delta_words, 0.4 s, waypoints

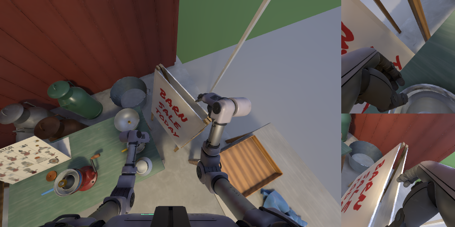R 189 592 264, 0 100 0, -50 0 87, 96, tips 15 -12 123, 26 105 124, 5 106 125, -16 106 122, -40 102 103. L -208 925 119, -20 98 -4, -96 -21 -17, 14, tips 15 -32 125, 22 -61 125, 5 -61 126, -11 -40 66, -27 -37 59. Base. Head 0 69. Camera 987, 0 93 36, 100 0 0

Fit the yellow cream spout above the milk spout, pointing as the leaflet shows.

Rt500500500i500500500m500500500r500500500l500500500 L down 36 near 1 tipaway 0 open 1t500500500i500500500r500499500l499500500 B500500500 E499500
